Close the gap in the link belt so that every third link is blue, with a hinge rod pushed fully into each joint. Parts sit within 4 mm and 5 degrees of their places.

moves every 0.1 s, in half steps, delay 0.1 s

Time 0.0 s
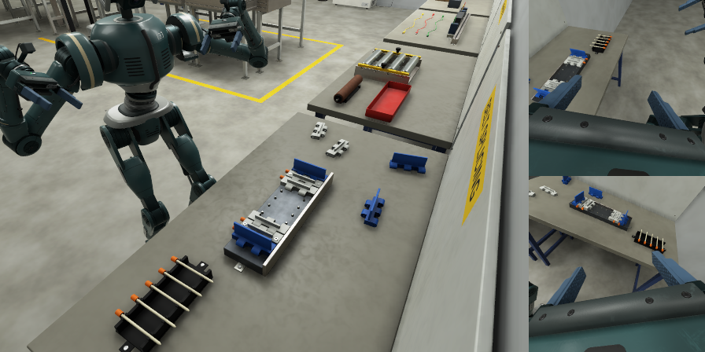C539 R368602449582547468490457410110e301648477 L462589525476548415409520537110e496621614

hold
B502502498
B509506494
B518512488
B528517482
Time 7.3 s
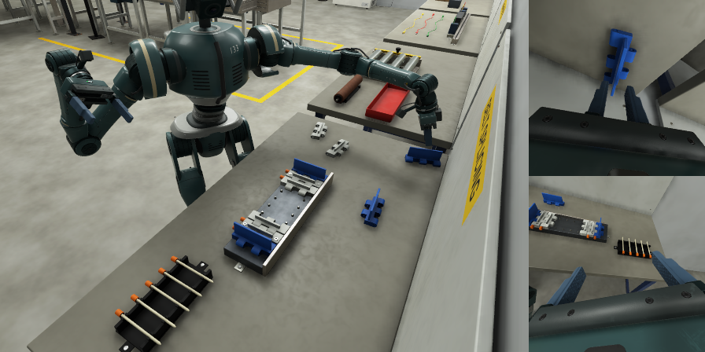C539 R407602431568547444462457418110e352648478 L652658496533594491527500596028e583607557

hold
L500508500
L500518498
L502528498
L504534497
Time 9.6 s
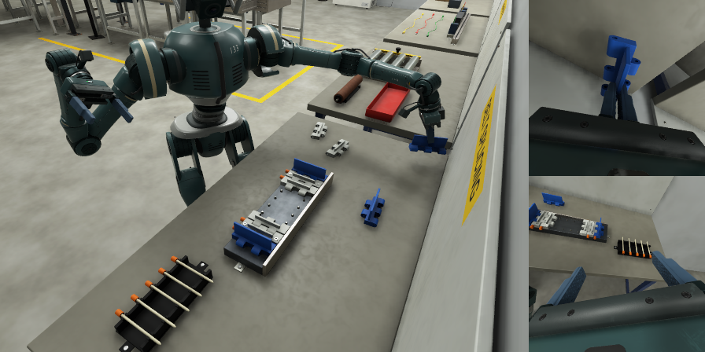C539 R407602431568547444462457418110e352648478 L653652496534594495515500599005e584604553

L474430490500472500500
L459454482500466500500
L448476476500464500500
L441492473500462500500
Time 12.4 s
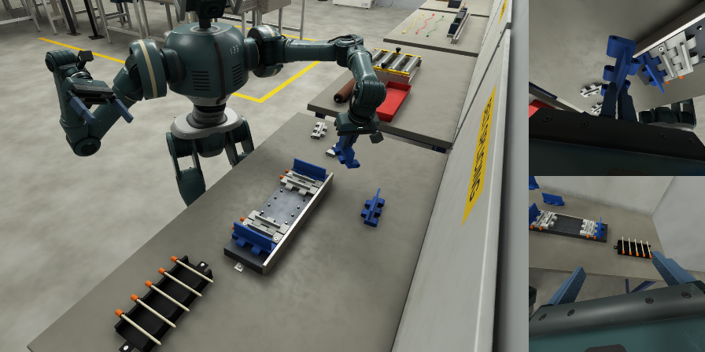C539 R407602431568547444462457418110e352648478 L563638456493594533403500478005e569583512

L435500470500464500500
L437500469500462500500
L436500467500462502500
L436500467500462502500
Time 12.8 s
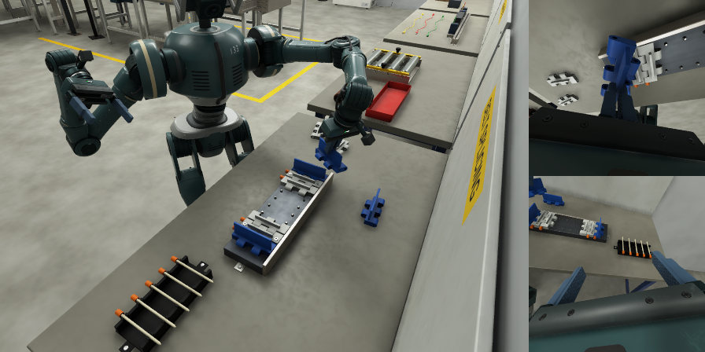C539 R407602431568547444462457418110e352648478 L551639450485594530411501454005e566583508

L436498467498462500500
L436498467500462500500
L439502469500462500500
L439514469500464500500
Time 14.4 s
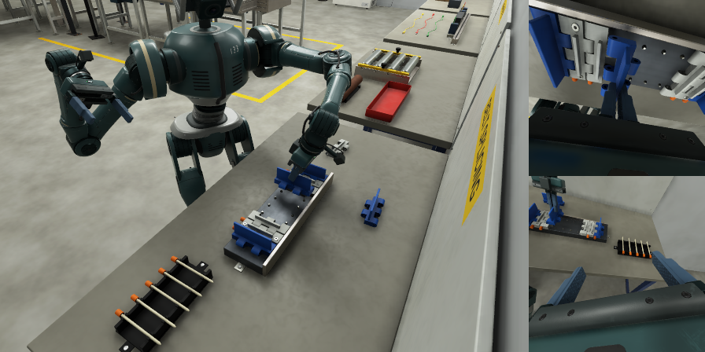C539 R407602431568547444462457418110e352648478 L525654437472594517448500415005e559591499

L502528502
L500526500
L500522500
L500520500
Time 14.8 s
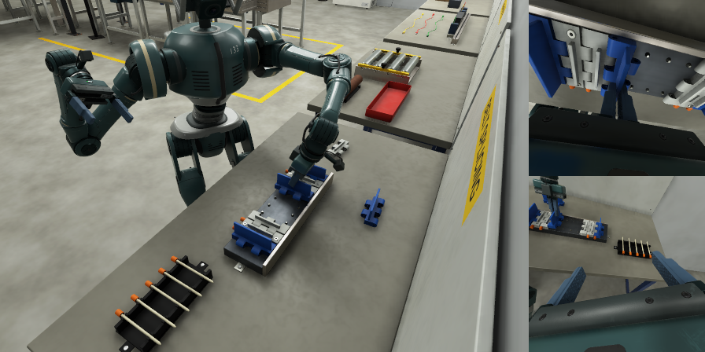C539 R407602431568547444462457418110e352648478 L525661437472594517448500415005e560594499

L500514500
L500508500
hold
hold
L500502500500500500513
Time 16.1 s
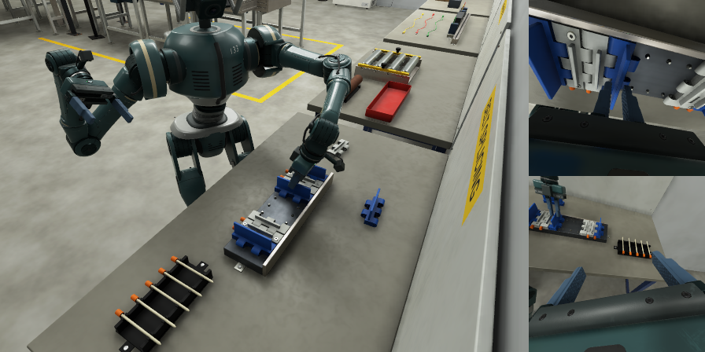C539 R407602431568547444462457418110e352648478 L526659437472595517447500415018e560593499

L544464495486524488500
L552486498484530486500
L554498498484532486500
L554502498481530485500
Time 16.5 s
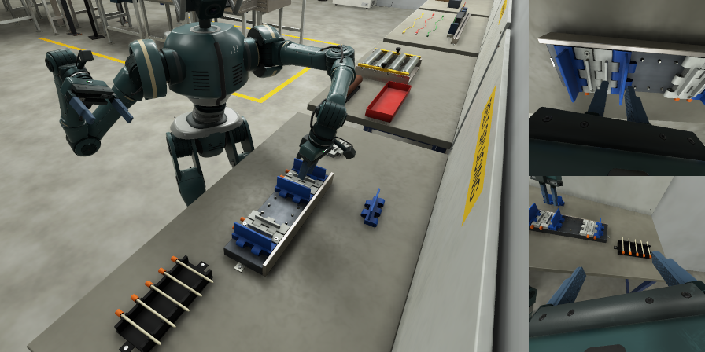C539 R407602431568547444462457418110e352648478 L535650436482598512434497425028e562588502

L554502498481530485500
L552500498482530487500
L552500496482530487500
L552502496482530487500
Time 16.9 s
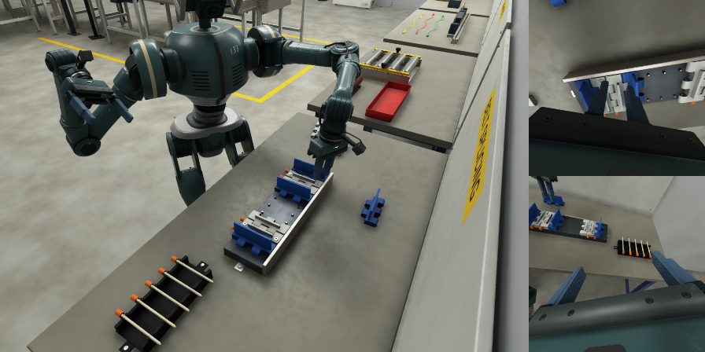C539 R407602431568547444462457418110e352648478 L548650436495600500416495446028e568586509

L552500498480530489500
L552500496478530491500
L552498496479530493500
L550500496479532493500
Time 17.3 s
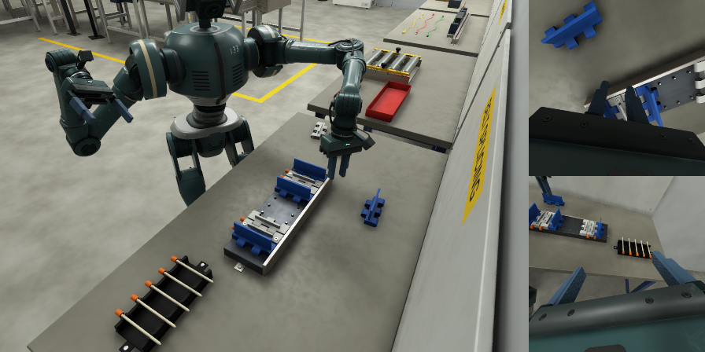C539 R407602431568547444462457418110e352648478 L558651435500599487407495464028e572587515

L550500496479530493500
L548500497479530495500
L548498495477530497500
L548498497478530499500
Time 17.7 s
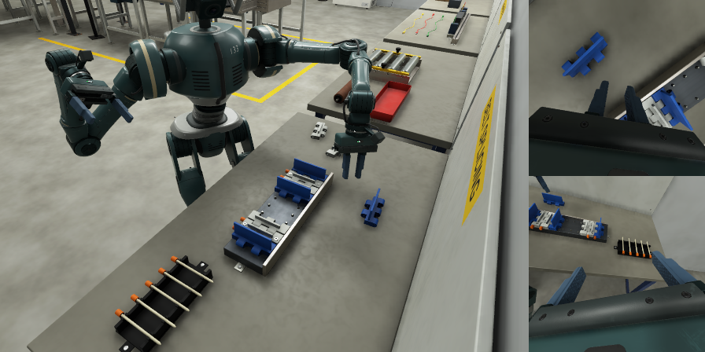C539 R407602431568547444462457418110e352648478 L569650434499596471401496488028e577590524

L548498497478530499500
L544500497478530499500
L542500496478532501500
L540504496478532501500
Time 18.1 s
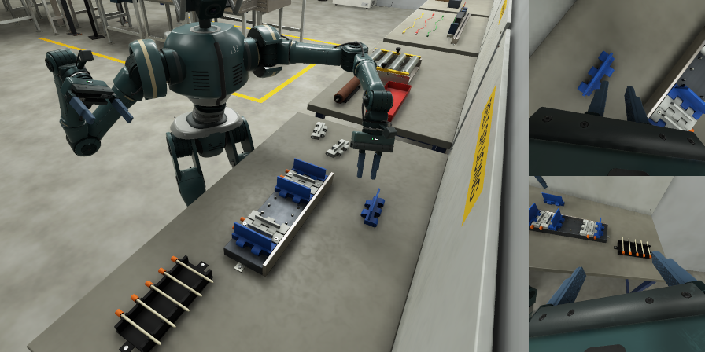C539 R407602431568547444462457418110e352648478 L579650433491589456401496512028e580595531

L538508494476532502500
L531516491478530501500
L522524486480528503500
L510528486484522502500
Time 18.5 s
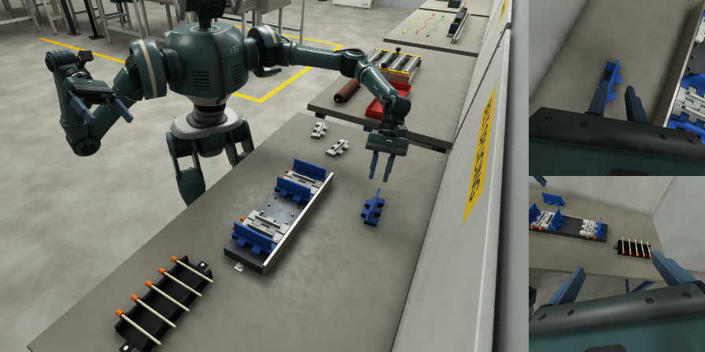C539 R407602431568547444462457418110e352648478 L587652432478581445406498535028e581601534

L502528490488514502500
L497518492494508501500
L497508496498504500500
hold
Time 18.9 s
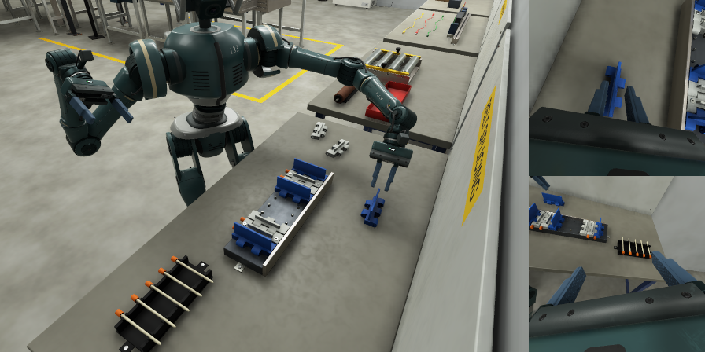C539 R407602431568547444462457418110e352648478 L588657429470576442411500546028e580607531

hold
L500510498
L498520498
L495530495500498500500
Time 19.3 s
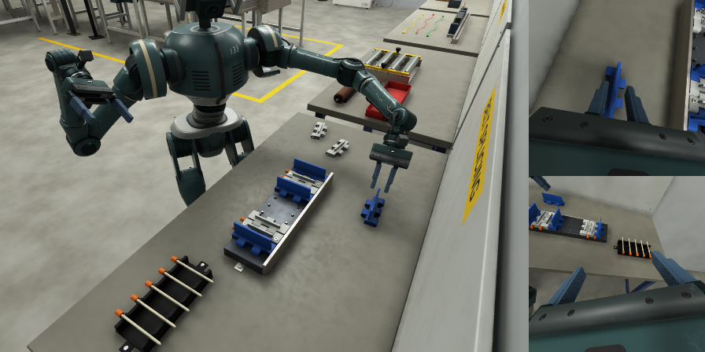C539 R407602431568547444462457418110e352648478 L588660429470576442411500546028e579608530

L495534491
L494536489
L495530491
L497524490
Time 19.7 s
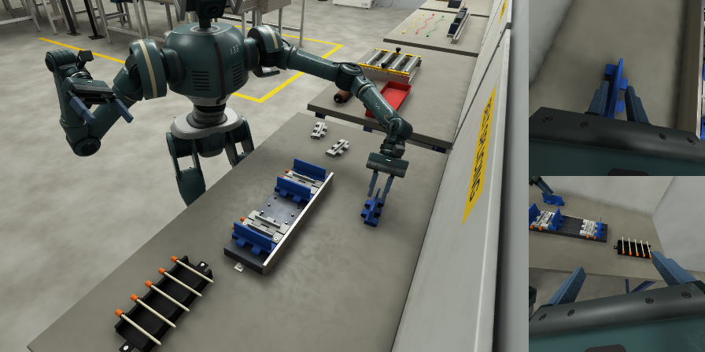C539 R407602431568547444462457418110e352648478 L587666427470576442411500546028e578611529

L497518492500500500472
L497512496
hold
hold
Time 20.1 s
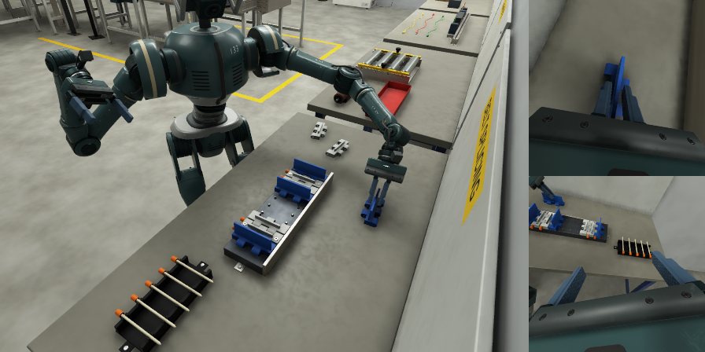C539 R407602431568547444462457418110e352648478 L586669426470575442411500546014e577613527

L500500500
hold
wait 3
L500488500500498500500
L502470498500494500500e507476507
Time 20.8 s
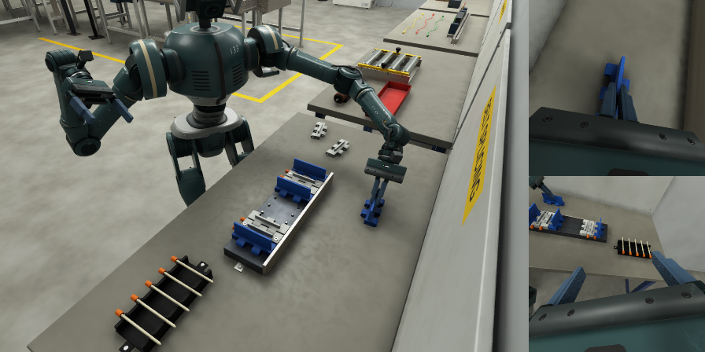C539 R407602431568547444462457418110e352648478 L586669426470575442411500546006e577613527

L502444498500490500500
L502422500500486500500
L504412501500484500500
L502410500500484500500
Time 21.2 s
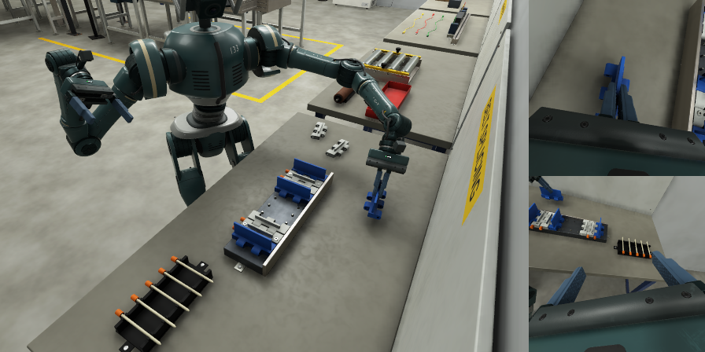C539 R407602431568547444462457418110e352648478 L587659426474576440408500539006e579606530

L489416496500480500500
L474426492500472500500
L453452487500466500500
L437476483500462500500
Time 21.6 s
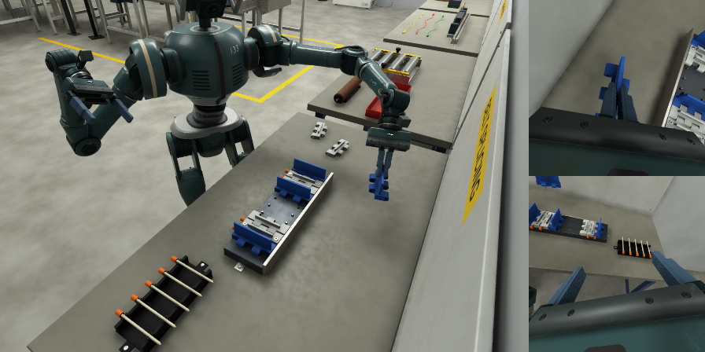C539 R407602431568547444462457418110e352648478 L584641425485576436403501524006e581597533

L426494481500462502500
L424498481500462502500
L425500483500462502500
L427500483500460500500e478474451
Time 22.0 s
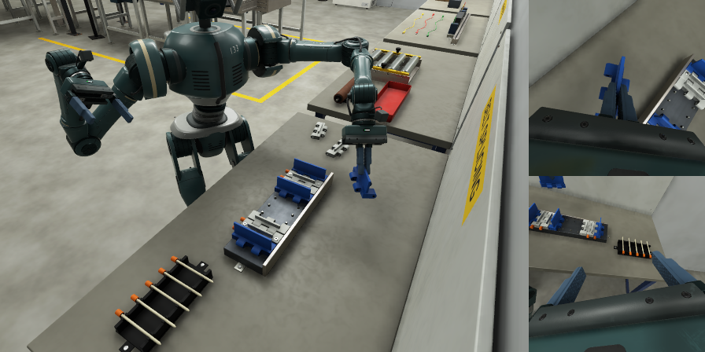C539 R407602431568547444462457418110e352648478 L569638421503576435400500496006e580590530

L425500483500460500500e470476438
L425498483498460500500e466482434
L427500485498460502500e459488429
L425498487498462502500
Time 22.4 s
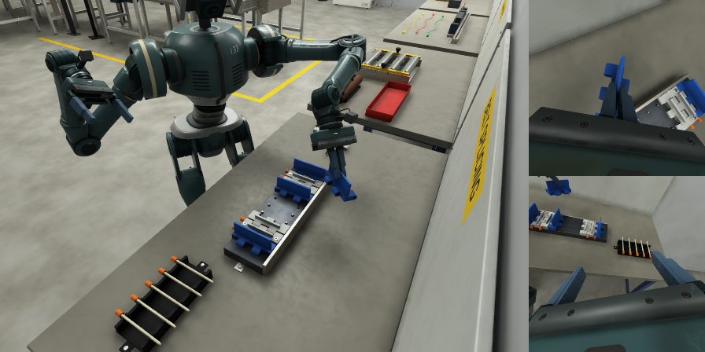C539 R407602431568547444462457418110e352648478 L553638418522575438405501468006e574585518

L423498486500462500500
L423500486500462500500
L423502487500462502500
L424502489500462502500
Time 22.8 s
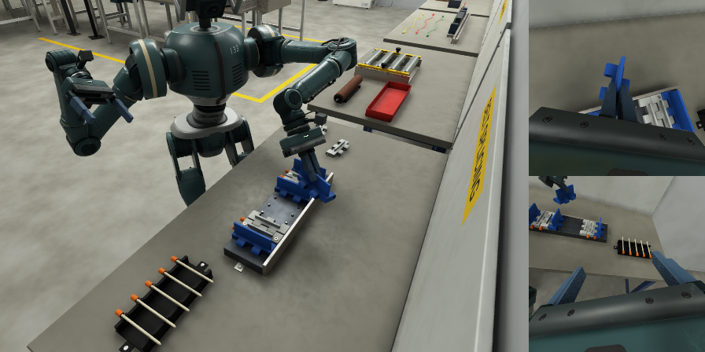C539 R407602431568547444462457418110e352648478 L535638414540575448420501439006e557583498

L423502487500462500500
L424508489500462500500
L436528492500468500500
L450548493500476500500
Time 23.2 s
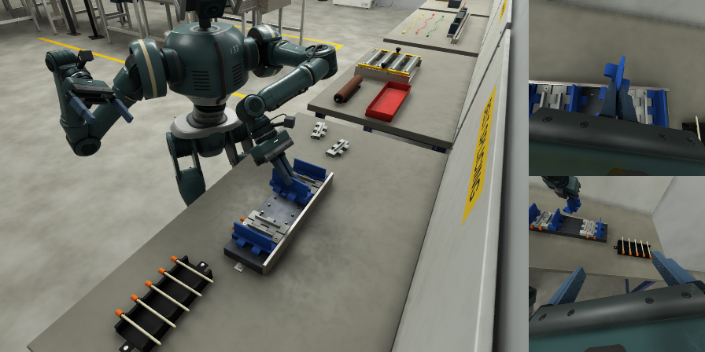C539 R407602431568547444462457418110e352648478 L520638412552575460438501421006e543585487

L473560496500488500500
L490562498500496500500
L500552500
L500536500
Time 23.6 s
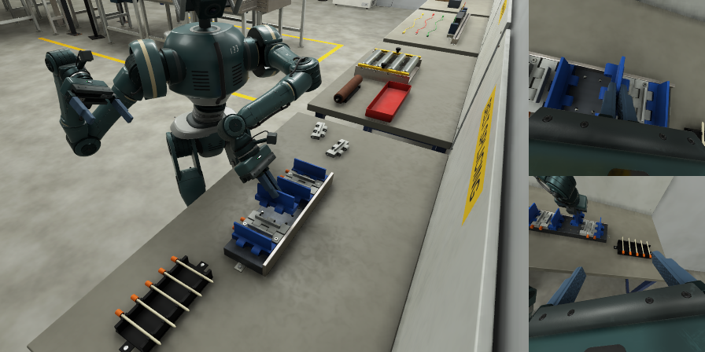C539 R407602431568547444462457418110e352648478 L513650411557575466448501415006e533592482

L500518500
hold
hold
L500504500
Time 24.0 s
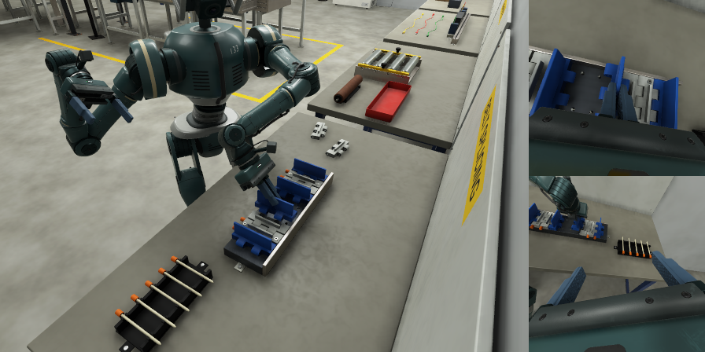C539 R407602431568547444462457418110e352648478 L513655411557575466448501415006e532595482

L500512498
L500516498
L500518500
L500518500
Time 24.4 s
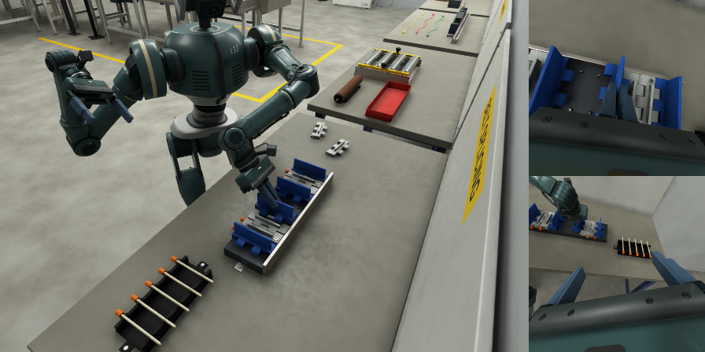C539 R407602431568547444462457418110e352648478 L513658411557575466448501415006e532596482

L500516500
L500514500
L500512500
hold
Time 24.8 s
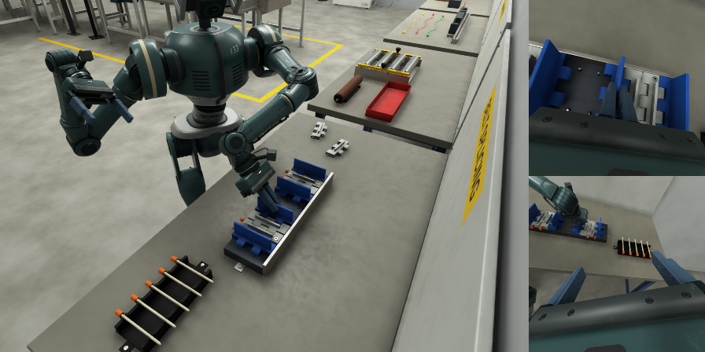C539 R407602431568547444462457418110e352648478 L513661411556575466448501415006e532598482

hold
hold
L500500500500500502512
hold
hold
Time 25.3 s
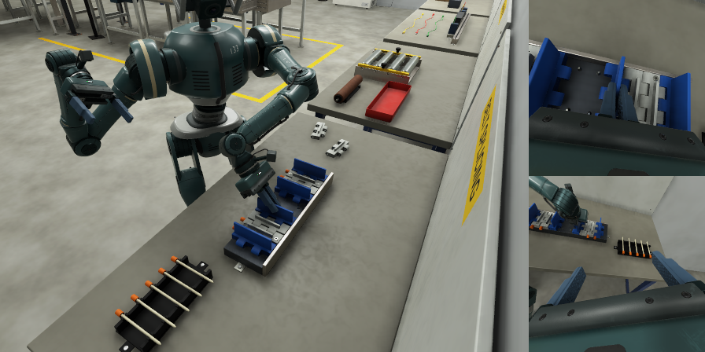C539 R407602431568547444462457418110e352648478 L513662411556575466448500415011e532599482

hold
L498494500
L496482503e500482498
L493464505
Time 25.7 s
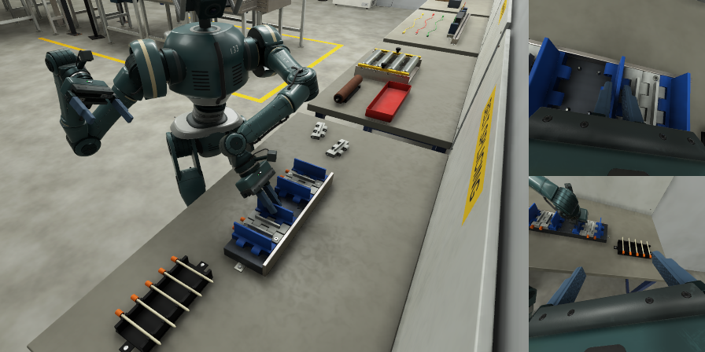C539 R407602431568547444462457418110e352648478 L513661411556576466448500415018e532599482

L487448508
L487446508
L491456505
L494474503
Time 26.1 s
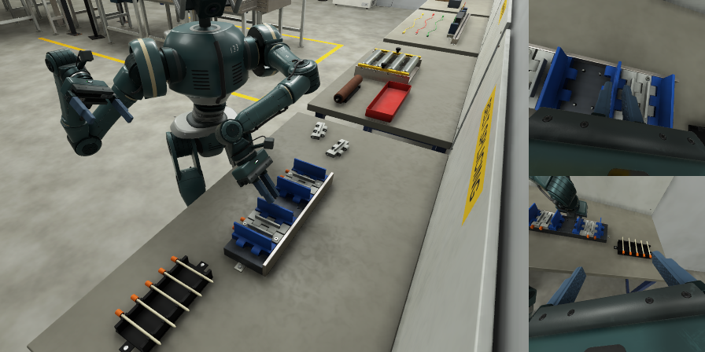C539 R407603431568547444462457418110e352649478 L511652412556575466448500415018e532592482

hold
hold
hold
B499499501
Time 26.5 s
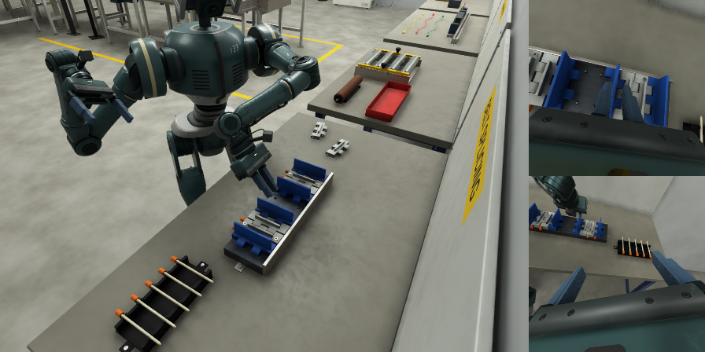C539 R407602431568547444462457418110e352648478 L510648413556576466448500415018e532590482

B498495504
B496490507
L498500500 B493484511
B491479515
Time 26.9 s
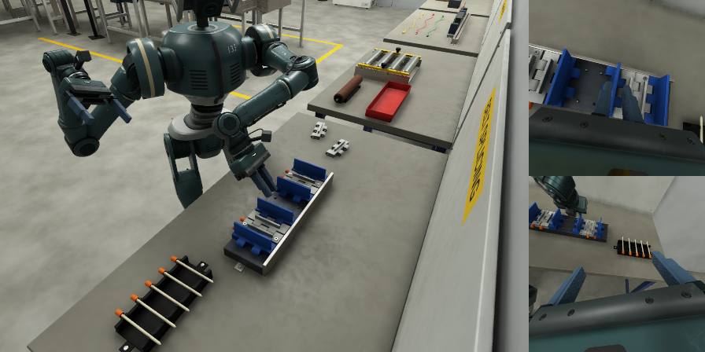C539 R405602430569547445463457417110e351648477 L509648413556576467449500414018e530590483

B489475519
B488472521
B487468523
B486466525
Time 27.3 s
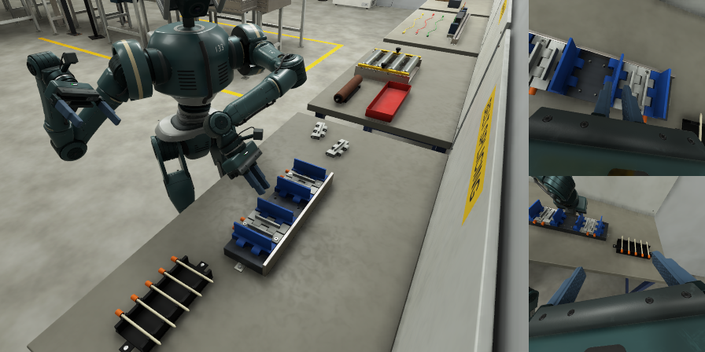C539 R400602426572547449468457415110e343648471 L504648416558576470454500411018e522590486

B485464526
B485463527
B485463527
B485464527
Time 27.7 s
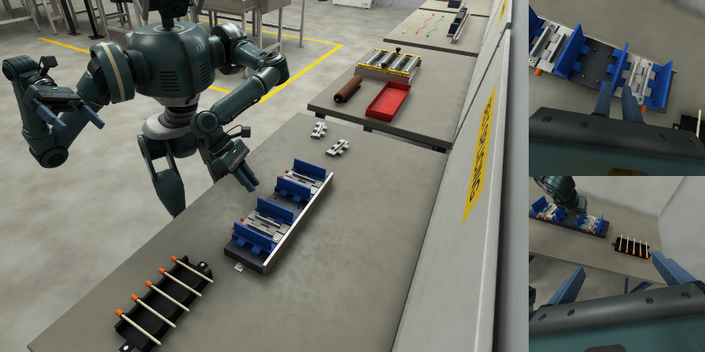C539 R392602421576547455475457413110e332648461 L497648419561576475461500408018e509590490

B485466525
B486468524
B488471521
B490475519
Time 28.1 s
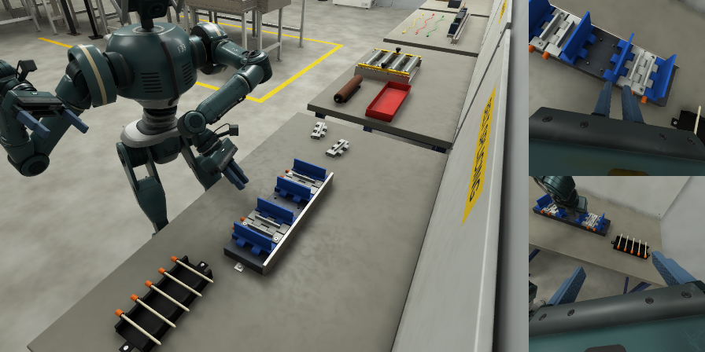C539 R385602415579547461482457411110e322648450 L490648422562575480469500405018e497590493

B491479515
B493484512
B495489508
B498494504
